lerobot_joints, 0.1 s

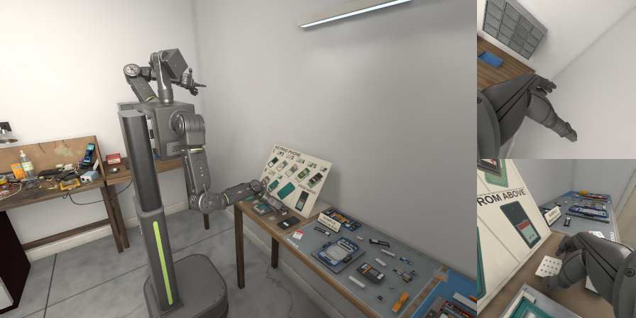R joints -8 16 -8 96 -31 -60 121, 474 -333 786, 62 7 -78, 11 -99 -1, 30, tips 12 10 104, 12 68 105, 5 37 62, -8 34 55, -18 33 50. L joints 26 136 -8 135 -116 70 13, 420 445 1371, 96 17 -22, 23 -92 31, 81, tips 13 10 103, 18 -89 104, 3 -90 105, -11 -90 102, -24 -88 86. Torso joints 801. Base. Camera -239 -1043 1439, 50 79 -35, 84 -55 -3
{"right_j1.pos": -7.8, "right_j2.pos": 16.1, "right_j3.pos": -8.0, "right_j4.pos": 96.4, "right_j5.pos": -31.5, "right_j6.pos": -60.0, "right_j7.pos": 121.3, "right_grip.pos": 38, "right_thumb_x.pos": 12.3, "right_thumb_y.pos": 9.7, "right_thumb_z.pos": 104.4, "right_index_x.pos": 12.4, "right_index_y.pos": 68.5, "right_index_z.pos": 104.8, "right_middle_x.pos": 5.1, "right_middle_y.pos": 36.6, "right_middle_z.pos": 62.3, "right_ring_x.pos": -8.4, "right_ring_y.pos": 33.6, "right_ring_z.pos": 55.3, "right_little_x.pos": -18.2, "right_little_y.pos": 33.2, "right_little_z.pos": 49.9, "left_j1.pos": 26.0, "left_j2.pos": 135.7, "left_j3.pos": -7.9, "left_j4.pos": 134.9, "left_j5.pos": -115.9, "left_j6.pos": 70.4, "left_j7.pos": 12.7, "left_grip.pos": 100, "left_thumb_x.pos": 12.7, "left_thumb_y.pos": 10.3, "left_thumb_z.pos": 103.3, "left_index_x.pos": 17.7, "left_index_y.pos": -89.0, "left_index_z.pos": 104.3, "left_middle_x.pos": 3.3, "left_middle_y.pos": -89.5, "left_middle_z.pos": 105.3, "left_ring_x.pos": -10.5, "left_ring_y.pos": -90.1, "left_ring_z.pos": 102.1, "left_little_x.pos": -23.6, "left_little_y.pos": -87.9, "left_little_z.pos": 85.7, "t1.pos": 801.4, "forward.pos": 0.0, "left.pos": 0.0, "turn_left.pos": 0.0}

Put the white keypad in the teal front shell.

{"right_j1.pos": -7.1, "right_j2.pos": 15.8, "right_j3.pos": -8.3, "right_j4.pos": 95.0, "right_j5.pos": -31.7, "right_j6.pos": -59.6, "right_j7.pos": 121.3, "right_grip.pos": 38, "right_thumb_x.pos": 12.3, "right_thumb_y.pos": 9.2, "right_thumb_z.pos": 104.0, "right_index_x.pos": 12.4, "right_index_y.pos": 68.7, "right_index_z.pos": 104.8, "right_middle_x.pos": 5.0, "right_middle_y.pos": 36.6, "right_middle_z.pos": 62.1, "right_ring_x.pos": -8.4, "right_ring_y.pos": 33.6, "right_ring_z.pos": 54.6, "right_little_x.pos": -18.0, "right_little_y.pos": 33.2, "right_little_z.pos": 50.0, "left_j1.pos": 26.0, "left_j2.pos": 135.7, "left_j3.pos": -7.9, "left_j4.pos": 134.9, "left_j5.pos": -115.9, "left_j6.pos": 70.5, "left_j7.pos": 12.7, "left_grip.pos": 100, "left_thumb_x.pos": 12.7, "left_thumb_y.pos": 10.3, "left_thumb_z.pos": 103.3, "left_index_x.pos": 17.7, "left_index_y.pos": -89.0, "left_index_z.pos": 104.3, "left_middle_x.pos": 3.3, "left_middle_y.pos": -89.5, "left_middle_z.pos": 105.3, "left_ring_x.pos": -10.5, "left_ring_y.pos": -90.1, "left_ring_z.pos": 102.1, "left_little_x.pos": -23.6, "left_little_y.pos": -87.9, "left_little_z.pos": 85.7, "t1.pos": 801.4, "forward.pos": 0.0, "left.pos": 0.0, "turn_left.pos": 0.0}
